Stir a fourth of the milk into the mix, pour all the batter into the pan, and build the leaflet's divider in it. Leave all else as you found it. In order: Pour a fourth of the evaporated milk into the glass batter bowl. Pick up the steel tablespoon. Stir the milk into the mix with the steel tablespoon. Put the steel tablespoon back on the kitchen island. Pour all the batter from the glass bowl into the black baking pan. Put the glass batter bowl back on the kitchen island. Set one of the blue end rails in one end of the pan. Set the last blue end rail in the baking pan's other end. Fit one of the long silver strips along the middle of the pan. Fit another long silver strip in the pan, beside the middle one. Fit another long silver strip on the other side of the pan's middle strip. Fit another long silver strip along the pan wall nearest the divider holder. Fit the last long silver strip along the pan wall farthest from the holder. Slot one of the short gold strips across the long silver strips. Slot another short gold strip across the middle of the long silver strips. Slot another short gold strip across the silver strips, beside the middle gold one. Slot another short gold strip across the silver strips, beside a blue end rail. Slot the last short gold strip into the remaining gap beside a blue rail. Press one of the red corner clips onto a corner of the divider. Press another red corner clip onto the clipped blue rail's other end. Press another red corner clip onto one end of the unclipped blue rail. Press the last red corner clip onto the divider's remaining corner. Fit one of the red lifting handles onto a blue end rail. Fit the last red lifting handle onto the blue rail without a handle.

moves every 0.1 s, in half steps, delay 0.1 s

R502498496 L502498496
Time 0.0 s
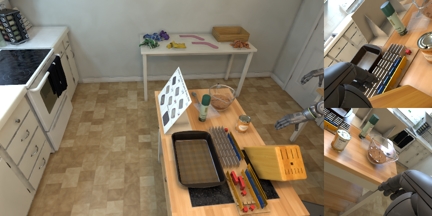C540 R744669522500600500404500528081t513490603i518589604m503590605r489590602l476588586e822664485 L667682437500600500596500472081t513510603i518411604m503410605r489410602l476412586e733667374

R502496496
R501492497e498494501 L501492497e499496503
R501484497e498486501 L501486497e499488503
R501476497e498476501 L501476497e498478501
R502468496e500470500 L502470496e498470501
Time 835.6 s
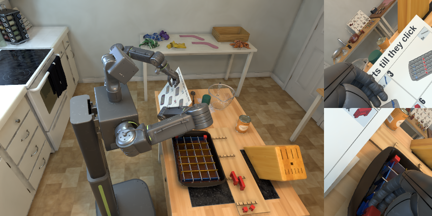C540 R528726462491600501599509505013t512526604i520552605m505552605r492536547l482535543e541638407 L523677524507600499401507512009t513471604i520450606m505450605r492467555l482467550e433643566

R499502497499506497500e488482523
R501504498499506497500t502515495i499492497m500493497e493486516
R501506498e497496512
R499506497e499502508
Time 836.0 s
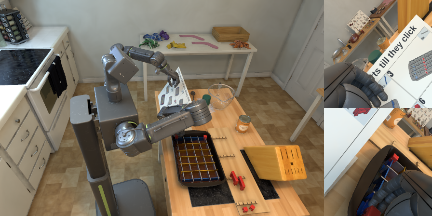C540 R528727462492600501600508502013t512526604i520552605m505552605r492536547l482535543e539635410 L523677524507600499401507513009t513471604i520450606m505450605r492467555l482467550e433643566

R500508496
R500508496t502517494i499491497m500492496
R499504497
Rt502518494m499491496
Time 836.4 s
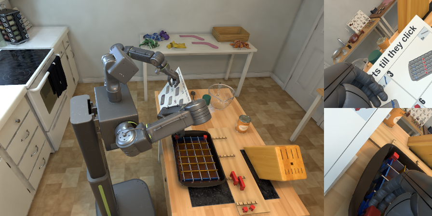C540 R528728462492600501600508501013t512526604i520552605m505552605r492536547l482535543e539636411 L523677524506600499401507513009t513471604i520450606m505450605r492467555l482467550e433643566

hold
hold
hold
hold
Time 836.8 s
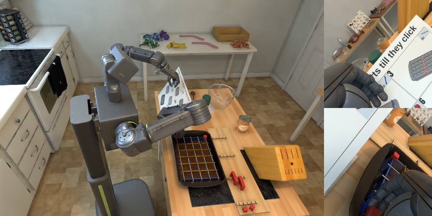C540 R528729462492600501600508501013t512526604i521552605m505552605r492536547l482535543e539636411 L523677524506600499401507513009t513471604i520450606m505450605r492467555l482467550e433643566

R498500495
hold
hold
hold
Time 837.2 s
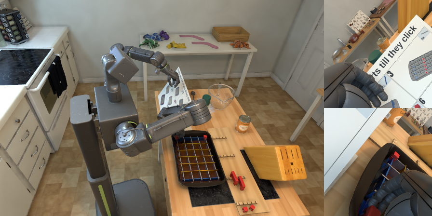C540 R528729462492600501600508501013t512526604i521552605m505552605r492536547l482535543e539636411 L523677524506600499401507513009t513471604i520450606m505450605r492467555l482467550e433643566

R499504497
R499508497
R499514497
R499516497
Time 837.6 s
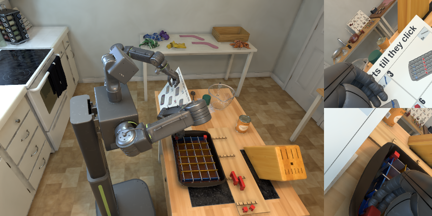C540 R528729462492600501600508501013t512526604i521552605m505552605r492536547l482535543e539636411 L523677524506600499401507513009t513471604i520450606m505450605r492467555l482467550e433643566

R499518497
R497520497t503519493i498490497
Rt503520493
R499516497t503521492i498489496m500490496
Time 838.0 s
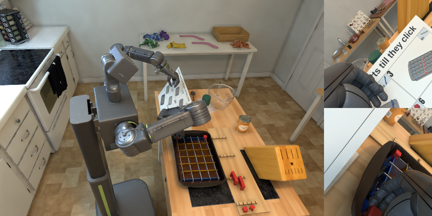C540 R528731462492600501600508501013t512526604i520551605m505552604r492536547l482535543e540638412 L523677524507600499401507513009t513471604i520450606m505450605r492467555l482467550e433643566

Rt503523491i498488496m500489496
hold
Rt504525490
R497514497i497488496
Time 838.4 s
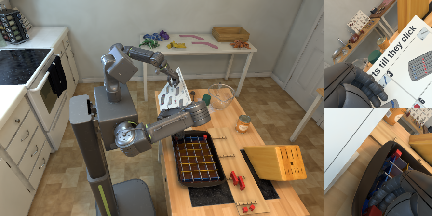C540 R528731462492600501600508501012t512526604i521550605m505551604r492536547l482535543e540638412 L523677524507600499401507513009t513471604i520450606m505450605r492467555l482467550e433643566

R497510497t503524491i497489496
R496504498t503523491m499491496
R496496498t503521492i499490496
R496490498t503520493i499490497m500492497
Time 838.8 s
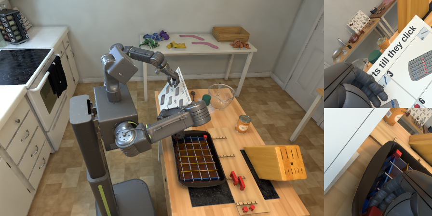C540 R528731462492600501600508501012t512526604i519550605m505551604r492536547l482535543e540638412 L523677524507600499401507513009t513471604i520450606m505450605r492467555l482467550e433643566

R496488498t503519493i499491497
R496488498
Rt502517494i498491497m499492497
Rt502516495i498492497m499493497
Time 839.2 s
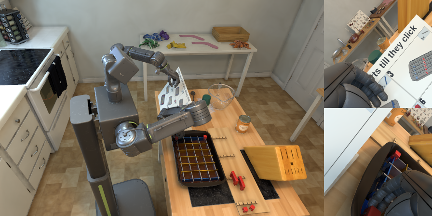C540 R528730462492600501600508501013t512526604i520551605m506551605r492536547l482535543e539637412 L523677524506600499401507513009t513471604i520450606m505450605r492467555l482467550e433643566

Rt502515495
Rt502514496
R499498497i499493498
Rt502516495i499492497
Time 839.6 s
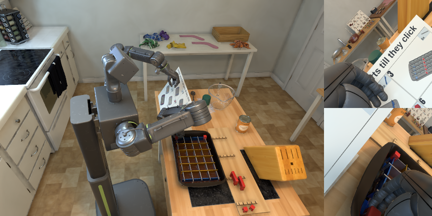C540 R528729462492600501600508501013t512525604i519551605m505552605r492536547l482535543e539637412 L523677524506600499401507513009t513471604i520450606m505450605r492467555l482467550e433643566

hold
hold
hold
R499504497t502517494i499491497m500492497
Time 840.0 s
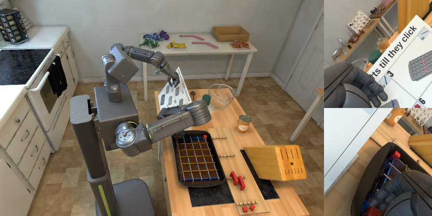C540 R528729462492600501600508501013t512525604i519551605m505552605r492536547l482535543e539637411 L523677524506600499401507513009t513471604i520450606m505450605r492467555l482467550e433643566

R499508497t502518494
hold
hold
hold
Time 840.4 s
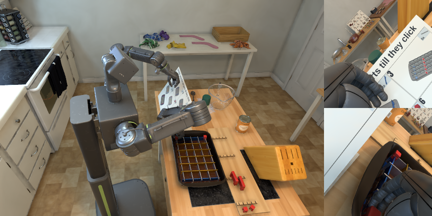C540 R528730462492600501600508501013t512525604i520551605m506551605r492536547l482535543e540638412 L523677524506600499401507513009t513471604i520450606m505450605r492467555l482467550e433643566

Rt502517494i499492497
Rt502513496i499493498m499494497
Rt501505499i500497499m500498499
Rt500499500i500501500m500501500
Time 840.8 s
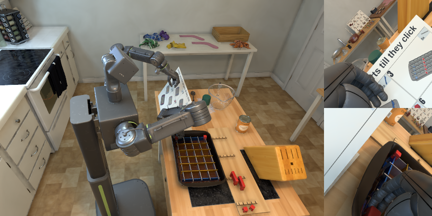C540 R528731462492600501600508501013t512525604i520551605m505551605r492536547l482535543e540638412 L523677524506600499401507513009t513471604i520450606m505450605r492467555l482467550e433643566

Rt500499500i500501500
Rt500498500i499502500m500502500
Rt500498500i500502500m500502500
Ri500502500
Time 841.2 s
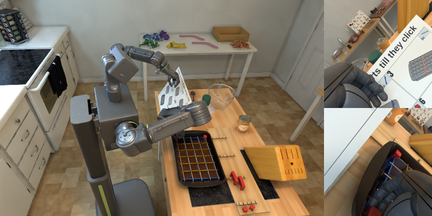C540 R528731462492600501600508501016t512524604i520553605m506553605r492536547l482535543e540638412 L523677524506600499401507513009t513471604i520450606m505450605r492467555l482467550e433643566

Rt500497500i500501500
hold
Rt500496500
hold
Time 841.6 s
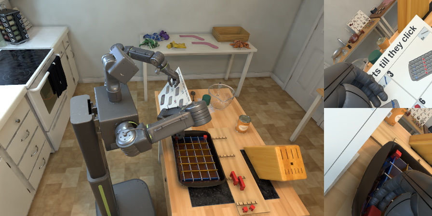C540 R528731462492600501600508501018t512524604i520554605m506555605r492536547l482535543e540638412 L523677524506600499401507513009t513471604i520450606m505450605r492467555l482467550e433643566

Rt500495500
hold
hold
R496484498t499494501e496486498
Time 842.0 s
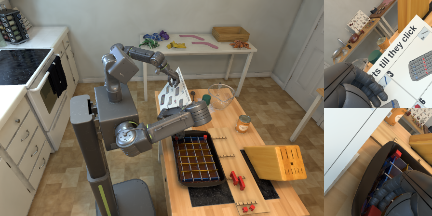C540 R528731462492600501600508501018t512524603i520554605m506555605r492536547l482535543e540638412 L523677524506600499401507513009t513471604i520450606m505450605r492467555l482467550e433643566

R498466495t499492501i500501500m500501500e494472489
R506436485501498498500t499492501e489446465
R521420468501494498500e487434435
R544434441501490498500t501502500i500502500m500501500r500500503l500499503e489438406
